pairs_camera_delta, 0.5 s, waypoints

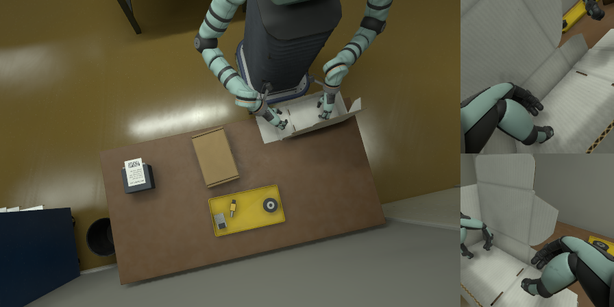R 209 -146 1194, 57 -13 81, 44 88 -16, 27, tips 13 20 104, 18 59 105, 3 61 105. L 379 -180 1255, -10 20 98, -19 -97 18, 29, tips 13 -19 104, 18 -60 105, 4 -60 105. Base. Camera 1975, 0 -14 -99

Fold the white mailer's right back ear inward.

R: position x=+1 y=+41 z=+1 rotation rx=+1.3 ry=+12.5 rz=+3.3 grip=+3 thumb thumb_x=+0 thumb_y=-2 thumb_z=+0 index index_x=+0 index_y=+2 index_z=+0 middle middle_x=+0 middle_y=+0 middle_z=+0 | L: position x=+1 y=+5 z=+36 rotation rx=-0.1 ry=+0.4 rz=+0.0 grip=-1 thumb thumb_x=+0 thumb_y=+0 thumb_z=+0 index index_x=+0 index_y=+0 index_z=+0 middle middle_x=+0 middle_y=+0 middle_z=+0 | base forward=+0 left=+0 turn_left=+0.0
